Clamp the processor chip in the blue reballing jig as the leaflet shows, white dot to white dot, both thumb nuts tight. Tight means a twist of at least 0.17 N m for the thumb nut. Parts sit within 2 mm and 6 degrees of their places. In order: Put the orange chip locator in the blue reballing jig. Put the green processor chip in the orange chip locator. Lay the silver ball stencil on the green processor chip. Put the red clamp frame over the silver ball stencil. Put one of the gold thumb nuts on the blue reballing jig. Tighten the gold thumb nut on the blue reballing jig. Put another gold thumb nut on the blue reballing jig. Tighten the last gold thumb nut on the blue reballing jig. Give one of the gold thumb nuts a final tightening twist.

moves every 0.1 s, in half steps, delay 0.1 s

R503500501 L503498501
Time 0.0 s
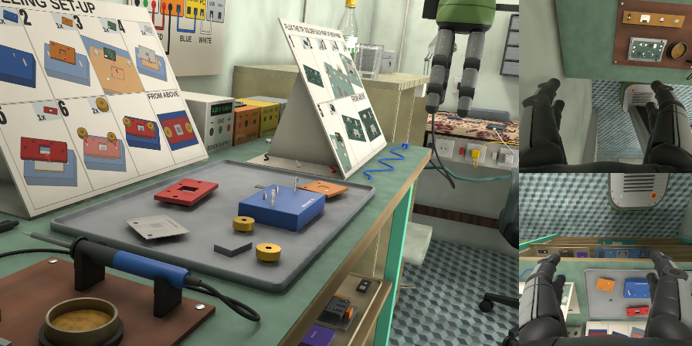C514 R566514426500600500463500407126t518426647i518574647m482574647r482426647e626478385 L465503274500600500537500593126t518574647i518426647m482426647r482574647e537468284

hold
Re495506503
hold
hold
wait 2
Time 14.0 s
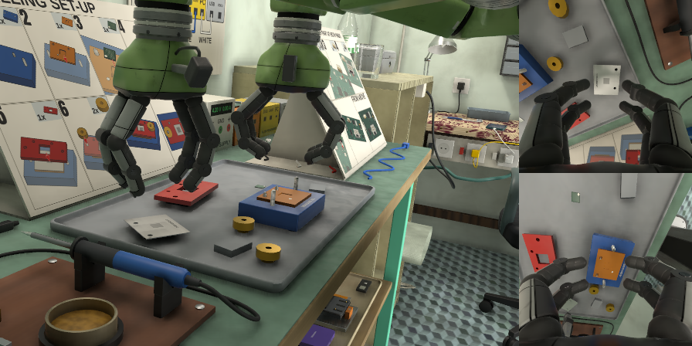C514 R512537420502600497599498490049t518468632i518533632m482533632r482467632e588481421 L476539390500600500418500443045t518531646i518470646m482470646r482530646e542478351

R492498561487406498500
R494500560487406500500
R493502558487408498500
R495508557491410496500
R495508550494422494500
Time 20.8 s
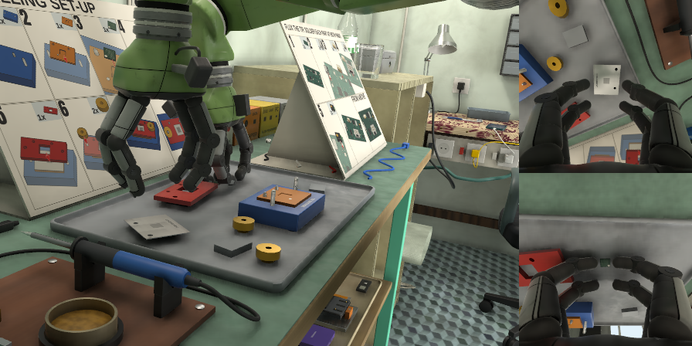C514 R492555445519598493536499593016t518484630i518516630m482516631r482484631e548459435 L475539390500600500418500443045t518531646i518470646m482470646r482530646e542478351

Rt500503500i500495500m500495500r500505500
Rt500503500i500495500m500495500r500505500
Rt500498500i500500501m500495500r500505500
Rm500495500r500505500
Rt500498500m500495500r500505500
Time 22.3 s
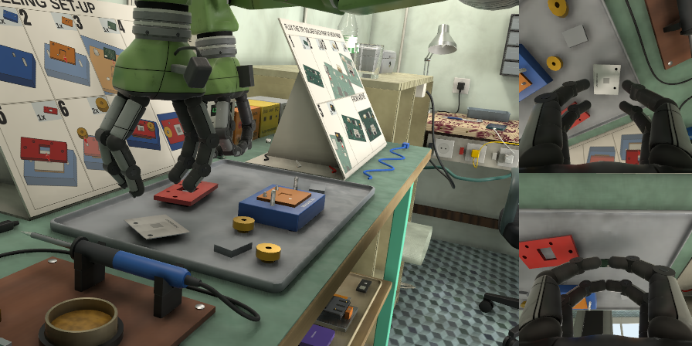C514 R492542444517598493539500592008t518488631i518512631m482506630r482494630e555462434 L475539390501600500418501443045t518531646i518470646m482470646r482530646e542478351

R538476441499578498500t500504498i500494497r500504498
R544494431499592498500m500496498
R543498429499598498500
R543500429497598499500t500504497
R543502429497596499500
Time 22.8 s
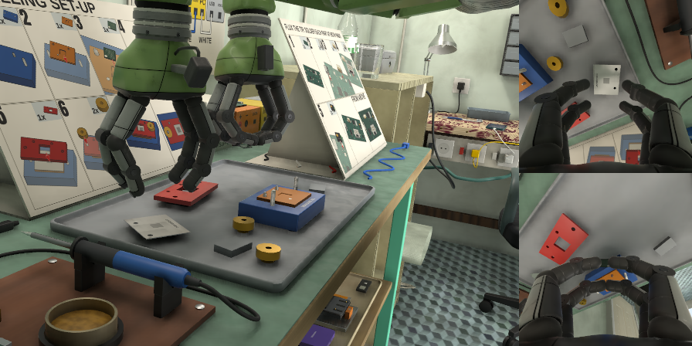C514 R501537428508598483591500542008t518488631i518512631m482506630r482494630e571473428 L475539390501600500418501443045t518531646i518470646m482470646r482530646e542478351

R543508429497594499500
R541512433499590498500
R534512445499572498500
R527508461497552499500
R514504479497530499500
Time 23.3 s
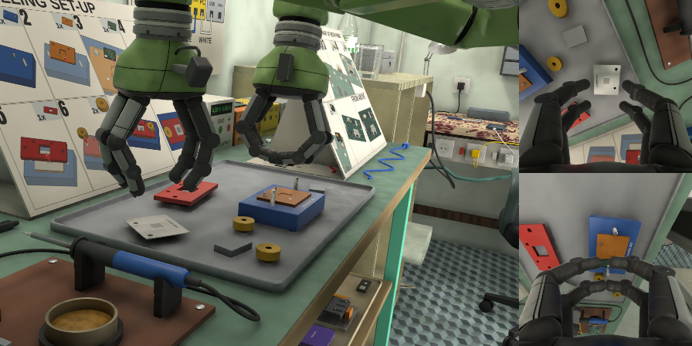C514 R511539412493598482595500468008t518488631i518512631m482506630r482494630e590484422 L476539390501600500418500443045t518531646i518470646m482470646r482530646e542478351

R505502493
Rt500503498m500497498r500503498
Rt500502499i500496497m500499499r500501499
hold
hold
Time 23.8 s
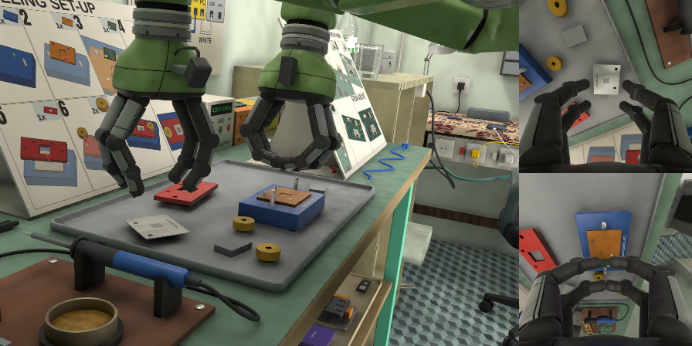C514 R511539410492598482591500460008t518487631i518512631m482507630r482493630e593486421 L475539390501600500418500443045t518531646i518470646m482470646r482530646e542478351

Ri500496498m500498499r500502499
hold
hold
R504514503
R505528504501498502500
R504532503
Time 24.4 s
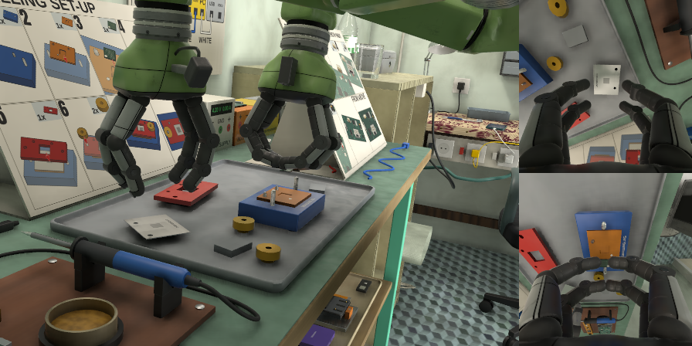C514 R512541411492598482592500460008t518487631i518512631m482507630r482493630e594486421 L475539390500600500418500443045t518531646i518470646m482470646r482530646e542478351

R503530501
R502522499
R504514498
R502506499
hold
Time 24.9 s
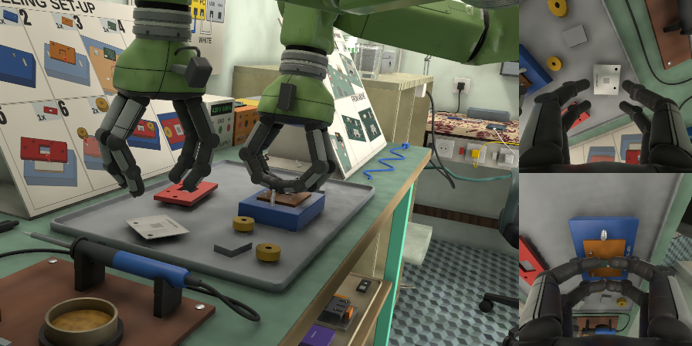C514 R512547411492598482592500460008t518487631i518512631m482507630r482493630e594487421 L475539390500600500418500443045t518531646i518470646m482470646r482530646e542478351

hold
R503498501
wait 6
R502500499
hold
hold
hold
Rt500502499i500498500m500499500r500501500
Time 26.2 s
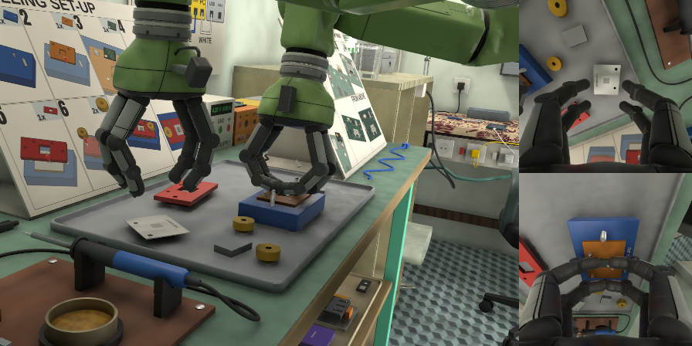C514 R512548411492598482592500460008t518487631i518512631m482507630r482493630e594488421 L475539390500600500418500443045t518531646i518470646m482470646r482530646e542478351

Rt500501500i500499500m500499500r500501500
Rt500499500i500501500m500501500r500499500
Rt500498500i500502500m500502500r500498500
Rt500497500i500503500m500503500r500497500
Rt500496500i500504500m500503500r500497500
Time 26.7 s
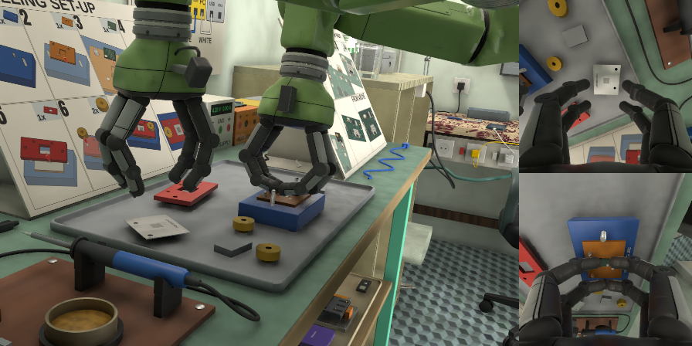C514 R512548411492598482592500460010t518486631i518513631m482508630r482492630e594488421 L475539390500600500418500443045t518531646i518470646m482470646r482530646e542478351

Rt500496500i500505500m500507500r500493500
Rr500493500
hold
Rm500503501
R502494499t500501500
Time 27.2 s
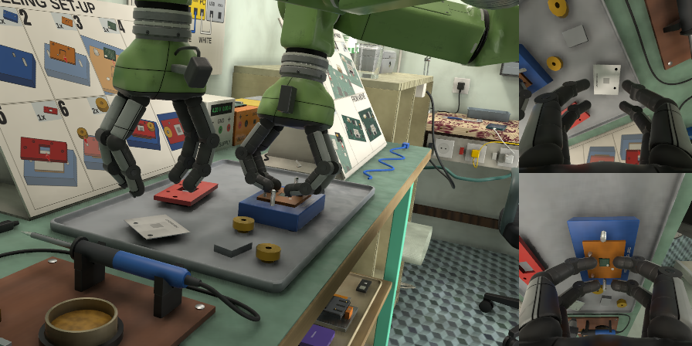C514 R512548411492598482592500460020t518482631i518518631m482515630r482484630e594488421 L475539390500600500418500443045t518531646i518470646m482470646r482530646e542478351

R502486499m500501500
R502478499i500499500
R502472499t500501500
R502474499
Ri500499500
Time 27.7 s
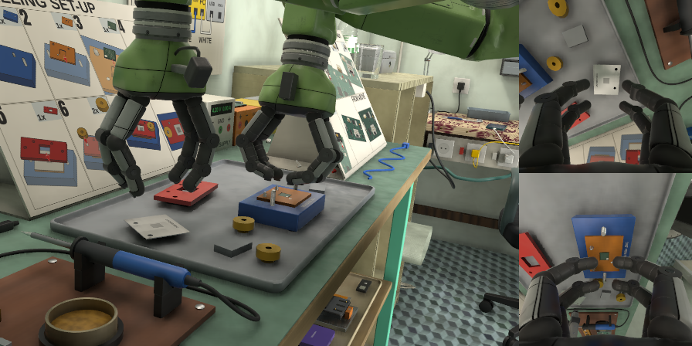C514 R512543411492598482592501460018t518483631i518517631m482516630r482484630e594487421 L475539390501600500418500443045t518531646i518470646m482470646r482530646e542478351

hold
hold
R499480507t500494500i500506500m500506500r500494500 L500518500
R495466516502498499500t500488501i500511500m500512500r500489500 L498536501
R486468542506496499500t500485502i500515502m500515502r500485502 L498542501
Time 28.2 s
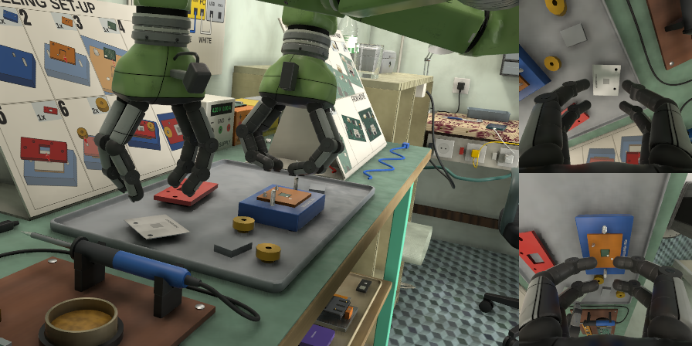C514 R511539412492598482592501461028t518478631i518522631m482522630r482479630e593486421 L475543390501600500418501443045t518531646i518470646m482470646r482530646e541479351

R478482569510494497500t500489501i500511501 L500534500
R473490585512494496500t500495500r500493501 L502528499
R470492589512494496500i500503500m500503500 L503518501
R471494590512492496500 L503508501501500502500
R471494590512492496500
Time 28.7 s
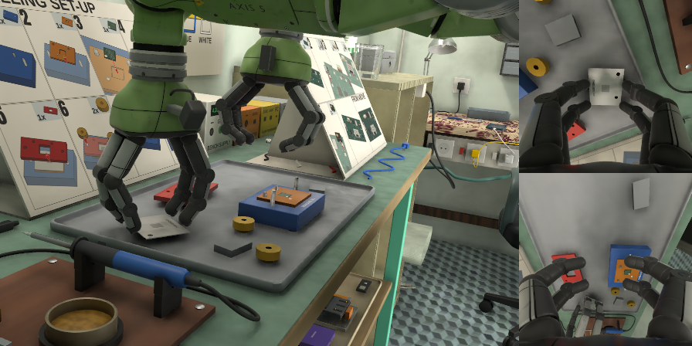C514 R505536431496599490594501466049t518467632i518533632m482533632r482467632e585482425 L475550390501600500418501443045t518531646i518470646m482470646r482530646e541480352

R474494587512492496500
R475494580512494496500 L502498499
R480494563510494497500
R486496546508496498500
R494496523
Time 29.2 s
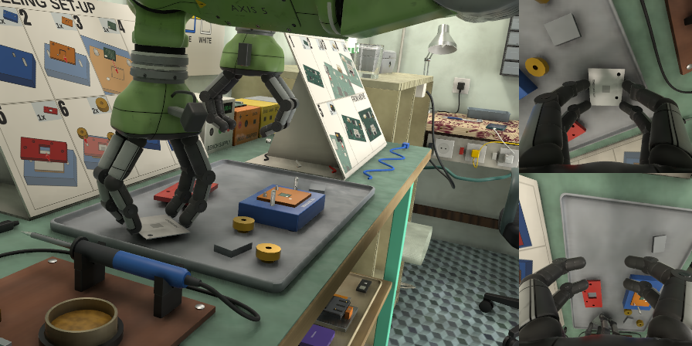C514 R498535452500600498596499472049t518467632i518533632m482533632r482467632e574476432 L475550391500600500418500443045t518531646i518470646m482470646r482530646e542480351

hold
hold
R502498499
Lt500498500i500502500m500502500r500498500
Lt500495500i500505500m500505500r500495500
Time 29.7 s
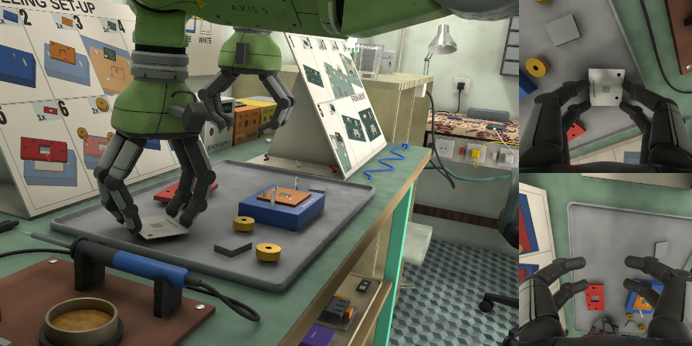C514 R497535454500600499596500472049t518467632i518533632m482533632r482467632e572475433 L475550390500600500418500443045t518531646i518470646m482470646r482530646e542480351

hold
Lt500495500i500505500m500505500r500495500
Lt500495500i500505500m500505500r500495500
Lt500495500i500505500m500499500r500501500
Lt500499500i500502500m500502500r500498500
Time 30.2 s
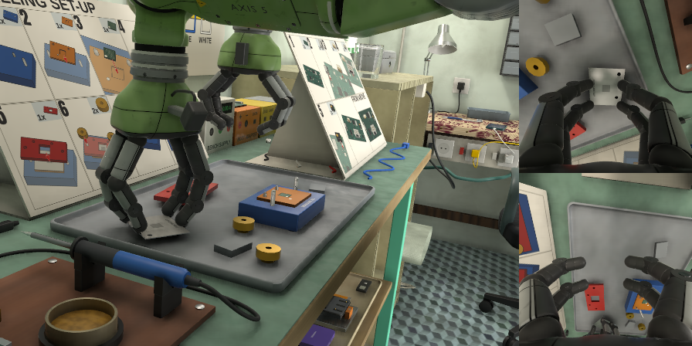C514 R497535454500600499596500472049t518467632i518533632m482533632r482467632e572475433 L475550391500600500418500443033t518524647i518475647m482474647r482526647e542480351

Lt500496498i500507498m500507498r500493498
L502498499t500494498i500509497m500510497r500490497
L502488499
L502472499
L503454501
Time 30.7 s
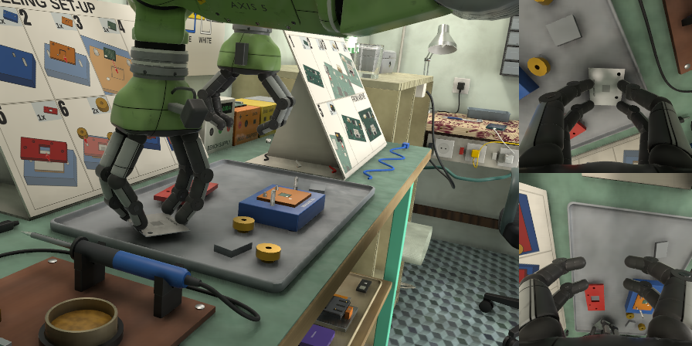C514 R497535454500600499596500472049t518467632i518533632m482533632r482467632e572475433 L475548390500600500418500443033t518524647i518475647m482475647r482526647e542480351

L512444505500506500500
L535450522500526500500
L562466539498546501500
L579482550497558499500
L588494555499564498500
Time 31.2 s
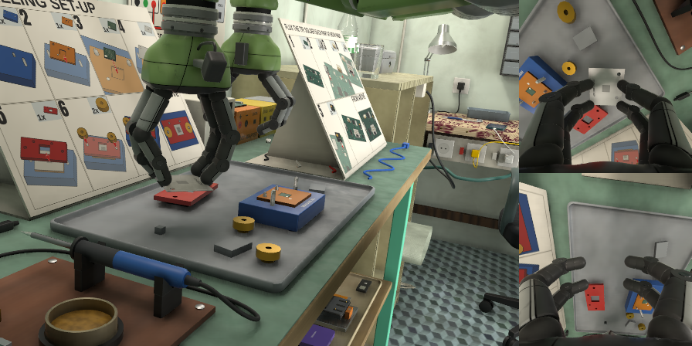C514 R497535454500600499596500472049t518467632i518533632m482533632r482467632e572475433 L483537396499600500407499463033t518524647i518475647m482475647r482526647e546479352

L588500555499566498500
L587502556500564500500
L584506555502562499500
L578512549501558497500
L564510538501548497500
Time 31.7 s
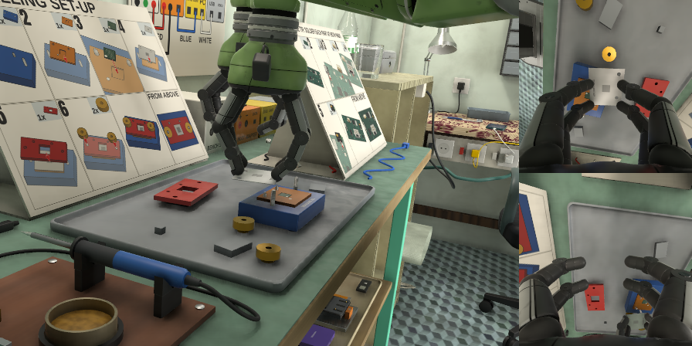C514 R497535454500600499596500472049t518467632i518533632m482533632r482467632e572475433 L506538411499600500402499520033t518524647i518475647m482475647r482526647e557480353

L546506527500534500500
L525504514500518500500
hold
hold
L499498498502500499500
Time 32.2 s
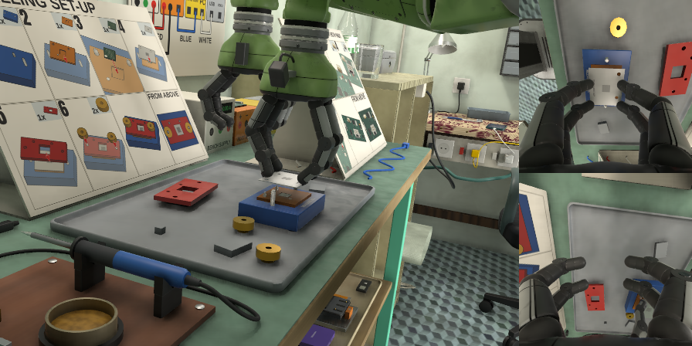C514 R497535454500600499596500472049t518467632i518533632m482533632r482467632e572475433 L514539416500600499409500540033t518524647i518475647m482475647r482526647e560481354

hold
hold
hold
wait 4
L504512498
L504526498500498500500
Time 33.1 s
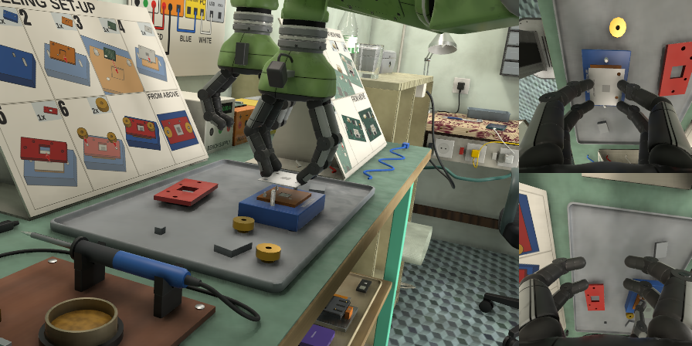C514 R497535454500600499596500472049t518467632i518533632m482533632r482467632e572475433 L514539416500600500409500541033t518524647i518475647m482475647r482526647e560481354

L504528498
L502518499
L502508499
hold
hold
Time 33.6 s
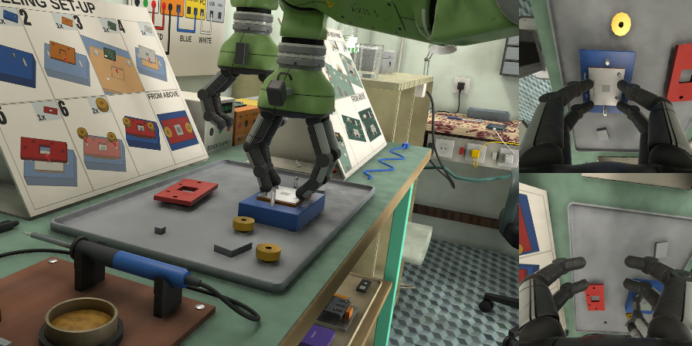C514 R497535454500600499596500472049t518467632i518533632m482533632r482467632e572475433 L514545416500600500408500540033t518524647i518475647m482475647r482526646e560482354

Lt500495499i500507498m500508498r500492498
Lt500500499i500503499m500503499r500497499
Lt500504500i500497500m500497500r500502500
Lt500506500i500495500m500495500r500504500
Lt500506500i500494500m500494500
Lm500496500r500504500
Lt500501500i500498500m500499500
Lr500501500
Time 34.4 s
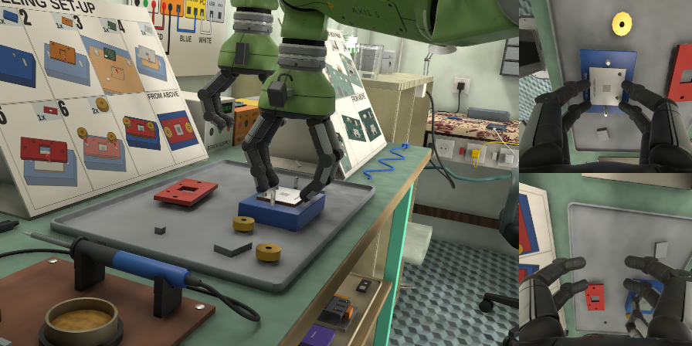C514 R497535454500600499596500472049t518467632i518533632m482533632r482467632e572475433 L514545416500600500408500540044t518530646i518470646m482470646r482530646e560482354

L502490499t500498500i500504500m500504500r500496500
L501472497t500494499i500509498m500509498r500490498
L498460479500498500500t500500501i500500501m500499500r500500501
L492460447500492500500t500502501i500497501m500497501r500503501
R495500487 L489470417500488500500r500505501
